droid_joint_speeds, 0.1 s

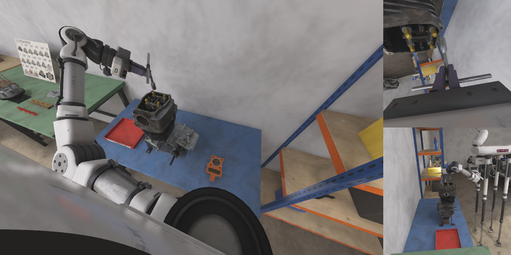R joints -89 84 52 70 -126 -100 -112, 648 379 540, 50 -67 -55, 85 50 17, 9. Torso joints 669. Base. Head 21 50. Camera 242 28 797, 60 23 -77, 36 -93 0

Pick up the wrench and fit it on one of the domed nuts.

[-0.04, -0.04, -0.01, 0.04, 0.01, -0.01, 0.00, 1.00, -0.001, 0.000, 0.000, 0.00, 0.00, 0.00]
